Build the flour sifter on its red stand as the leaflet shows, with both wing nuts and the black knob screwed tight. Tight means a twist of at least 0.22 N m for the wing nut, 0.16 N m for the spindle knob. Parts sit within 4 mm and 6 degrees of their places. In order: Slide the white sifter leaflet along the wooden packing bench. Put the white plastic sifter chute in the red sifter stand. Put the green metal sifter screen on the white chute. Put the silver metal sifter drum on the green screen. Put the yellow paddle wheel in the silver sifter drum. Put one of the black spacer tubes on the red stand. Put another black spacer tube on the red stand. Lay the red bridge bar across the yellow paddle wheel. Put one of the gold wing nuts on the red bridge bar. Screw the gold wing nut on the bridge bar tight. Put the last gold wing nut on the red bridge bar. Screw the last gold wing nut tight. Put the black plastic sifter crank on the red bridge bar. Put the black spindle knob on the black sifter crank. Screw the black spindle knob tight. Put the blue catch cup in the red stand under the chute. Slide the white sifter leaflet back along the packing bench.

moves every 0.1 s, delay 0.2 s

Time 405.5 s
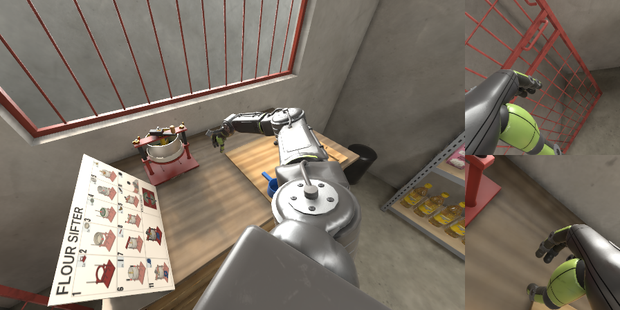C543 R483646425500600500446500584039t515520624i524574625m506574625r490540566l479539560e540567352 L377557206499600500591501459096t515512623i521394624m504394625r487393622l472396602e403554134 E444542

hold
B499497496
B496487486
B492473473
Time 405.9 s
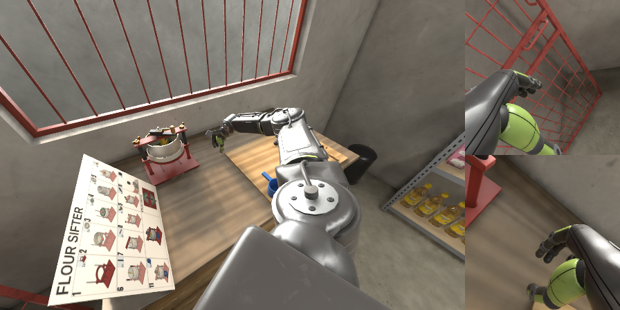C543 R482646425500600500446500584039t515520624i524574625m506574625r490540566l479539560e541567352 L377557207500600500591500458096t515512623i521394624m504394625r487393622l472396602e403554134 E444542

B488461461
B484453452
B483450448
B484451450
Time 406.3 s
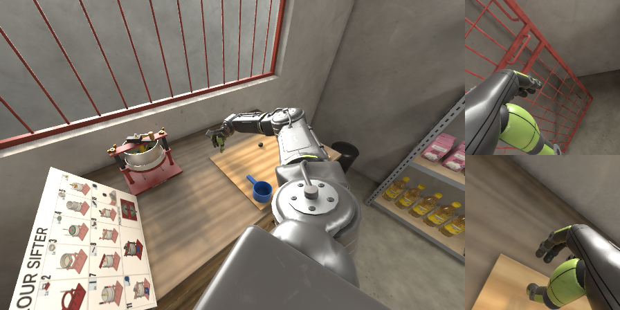C543 R484646426501600500446501584039t515520624i524574625m506574625r490540566l479539560e542567352 L378557207500600500591500458096t515512623i521394624m504394625r487393622l472396602e403553135 E444542

B486456455
B489467466
B493480478
hold
